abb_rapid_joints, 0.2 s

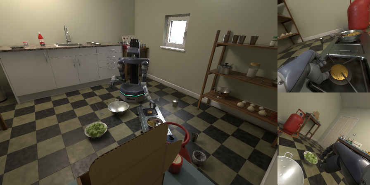R joints 4 -13 17 125 40 -43 -34, 469 -250 396, 64 6 -77, 76 7 64, 2, tips 16 33 125, 21 59 125, 5 41 129, -13 60 122, -28 62 109. L joints -3 5 23 69 -52 -21 85, 538 394 139, 52 5 -85, -47 -82 -34, 26, tips 15 -26 124, 21 -67 126, 4 -68 125, -12 -68 122, -28 -70 109. Torso joints 16. Base. Camera 2266 421 1241, -89 -12 -44, -15 99 3
T_ROB_R: MoveAbsJ [4.4,-12.5,16.9,124.9,40.5,-43.2,-34.0], vmax, fine, tool0;
T_ROB_R: g_MoveTo 1.6;
T_ROB_R: Set_thumb [15.5,33.4,124.9];
T_ROB_R: Set_index [20.8,59.0,125.2];
T_ROB_R: Set_middle [4.9,40.9,129.5];
T_ROB_R: Set_ring [-12.5,59.9,121.8];
T_ROB_R: Set_little [-27.5,62.1,109.1];
T_ROB_L: MoveAbsJ [-2.8,5.3,22.8,68.9,-52.4,-20.5,84.6], vmax, fine, tool0;
T_ROB_L: g_MoveTo 26.1;
T_ROB_L: Set_thumb [14.8,-26.2,124.4];
T_ROB_L: Set_index [21.1,-67.1,125.6];
T_ROB_L: Set_middle [4.1,-67.6,125.4];
T_ROB_L: Set_ring [-12.5,-67.6,121.5];
T_ROB_L: Set_little [-27.6,-70.4,109.1];
Set_torso [15.7];
Set_base [0.0,0.0,0.0];

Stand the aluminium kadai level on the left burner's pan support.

T_ROB_R: g_MoveTo 0.7;
T_ROB_R: Set_thumb [15.4,33.8,124.8];
T_ROB_R: Set_index [21.0,59.7,126.1];
T_ROB_R: Set_middle [4.1,40.6,129.2];
T_ROB_R: Set_ring [-12.5,60.0,121.9];
T_ROB_R: Set_little [-28.0,61.8,109.1];
T_ROB_L: MoveAbsJ [-0.3,4.3,21.6,77.2,-33.2,-26.0,65.0], vmax, fine, tool0;
T_ROB_L: Set_thumb [15.0,-26.8,124.6];
T_ROB_L: Set_ring [-12.5,-67.7,121.5];
